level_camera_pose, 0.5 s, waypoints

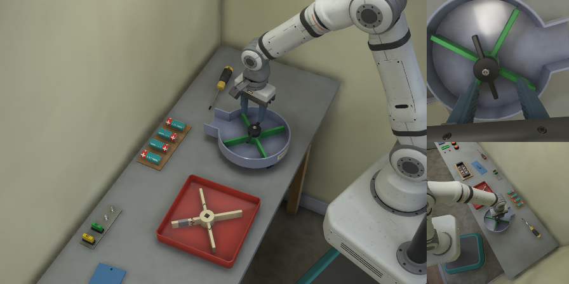R 114 1133 1107, 0 100 0, -79 0 61, 48. Base. Camera 1268, 0 75 66, 100 0 0
R528783527500600500421500561048 B500500500

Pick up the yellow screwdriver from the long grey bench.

R522781549500600500498500600048
